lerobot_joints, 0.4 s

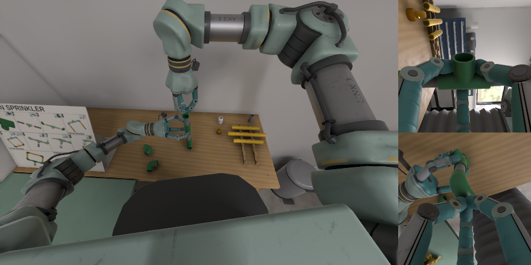R joints 106 14 -92 96 -110 109 21, 455 1 274, 1 1 -100, -89 -45 -1, 0, tips 0 -4 146, 7 5 147, -4 5 146. L joints 49 34 -71 80 -38 61 -93, 487 0 131, -6 -100 2, 48 -1 88, 30, tips 0 20 145, 18 -12 145, -21 -16 145. Torso joints 374. Base. Head -7 53. Camera 94 -8 601, 60 -7 -79, -12 -99 0
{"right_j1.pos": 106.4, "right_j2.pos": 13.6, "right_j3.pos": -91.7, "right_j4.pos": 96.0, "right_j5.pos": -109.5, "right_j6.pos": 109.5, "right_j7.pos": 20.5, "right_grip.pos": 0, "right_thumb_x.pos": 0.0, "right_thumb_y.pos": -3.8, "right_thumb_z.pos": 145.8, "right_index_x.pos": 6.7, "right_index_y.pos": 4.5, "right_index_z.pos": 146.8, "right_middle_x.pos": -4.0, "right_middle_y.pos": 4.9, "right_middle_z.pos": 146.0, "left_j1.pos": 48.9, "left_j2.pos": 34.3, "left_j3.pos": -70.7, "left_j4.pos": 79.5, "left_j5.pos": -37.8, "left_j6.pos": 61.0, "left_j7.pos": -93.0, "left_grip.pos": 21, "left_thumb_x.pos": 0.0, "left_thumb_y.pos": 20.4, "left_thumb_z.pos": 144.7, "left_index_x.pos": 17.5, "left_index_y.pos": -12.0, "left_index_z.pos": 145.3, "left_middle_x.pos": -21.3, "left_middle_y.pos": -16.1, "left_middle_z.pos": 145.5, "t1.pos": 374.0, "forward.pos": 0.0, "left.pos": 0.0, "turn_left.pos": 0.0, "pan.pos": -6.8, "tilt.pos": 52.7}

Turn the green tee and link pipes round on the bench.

{"right_j1.pos": 106.6, "right_j2.pos": 13.5, "right_j3.pos": -91.7, "right_j4.pos": 96.2, "right_j5.pos": -109.3, "right_j6.pos": 109.5, "right_j7.pos": 20.7, "right_grip.pos": 11, "right_thumb_x.pos": 0.0, "right_thumb_y.pos": 12.6, "right_thumb_z.pos": 136.9, "right_index_x.pos": -14.8, "right_index_y.pos": -8.6, "right_index_z.pos": 131.5, "right_middle_x.pos": 16.9, "right_middle_y.pos": -10.1, "right_middle_z.pos": 131.1, "left_j1.pos": 48.9, "left_j2.pos": 34.6, "left_j3.pos": -70.6, "left_j4.pos": 80.6, "left_j5.pos": -37.7, "left_j6.pos": 60.3, "left_j7.pos": -92.6, "left_grip.pos": 10, "left_thumb_x.pos": 1.0, "left_thumb_y.pos": -3.0, "left_thumb_z.pos": 132.3, "left_index_x.pos": -22.9, "left_index_y.pos": 6.0, "left_index_z.pos": 112.9, "left_middle_x.pos": 23.6, "left_middle_y.pos": 6.8, "left_middle_z.pos": 107.5, "t1.pos": 373.4, "forward.pos": 0.1, "left.pos": 0.0, "turn_left.pos": 0.0, "pan.pos": -6.9, "tilt.pos": 52.7}
